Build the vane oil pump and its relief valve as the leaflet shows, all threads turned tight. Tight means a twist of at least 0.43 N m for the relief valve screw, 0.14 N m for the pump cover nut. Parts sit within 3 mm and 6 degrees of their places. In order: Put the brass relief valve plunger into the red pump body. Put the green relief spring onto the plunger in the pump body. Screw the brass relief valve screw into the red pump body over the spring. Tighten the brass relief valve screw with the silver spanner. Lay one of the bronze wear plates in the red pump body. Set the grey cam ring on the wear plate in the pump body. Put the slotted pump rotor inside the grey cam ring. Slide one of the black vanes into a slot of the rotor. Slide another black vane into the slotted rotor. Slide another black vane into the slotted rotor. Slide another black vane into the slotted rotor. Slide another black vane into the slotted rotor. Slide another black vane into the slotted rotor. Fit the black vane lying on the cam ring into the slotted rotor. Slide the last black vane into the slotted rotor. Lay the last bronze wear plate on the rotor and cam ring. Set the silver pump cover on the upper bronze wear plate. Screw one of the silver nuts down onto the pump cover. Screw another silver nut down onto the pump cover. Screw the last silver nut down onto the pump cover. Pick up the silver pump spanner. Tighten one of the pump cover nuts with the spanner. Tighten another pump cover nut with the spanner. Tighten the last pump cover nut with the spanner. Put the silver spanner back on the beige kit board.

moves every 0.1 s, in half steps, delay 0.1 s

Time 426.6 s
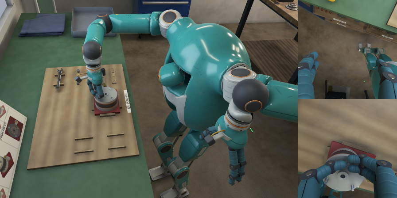C545 R455685440499600499446500584003t500488630i512508631m488509632e456636514 L560641337500600500457500590126t500575645i512426647m488426647e634595335

Rt500497499i500504499m500504499
Rt500496499i500504499m500504499
Rt500498500i500504500m500504500
hold
Rm500502500
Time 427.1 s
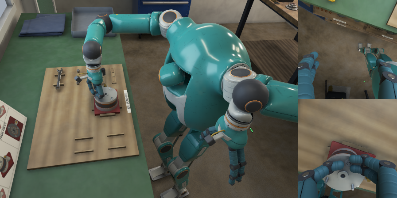C545 R455685440499600499446500584011t500484629i512513630m488513631e456636514 L560641337500600500457500590126t500575645i512426647m488426647e634595335

hold
R500500500500476500500
R500498502500432500500t500500501
R501498504500402500500
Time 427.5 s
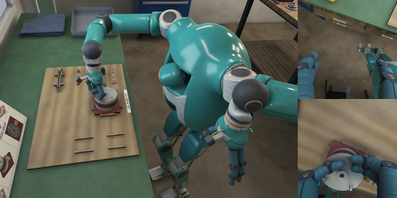C545 R455685440500600499428500570012t500484629i512514630m488514631e456636514 L560641337500600500457500590126t500575645i512426647m488426647e634595335

R501498504500394500500e499488504
R500500502500390500500i500501500
R500500502500390500500
R500500502500392500500
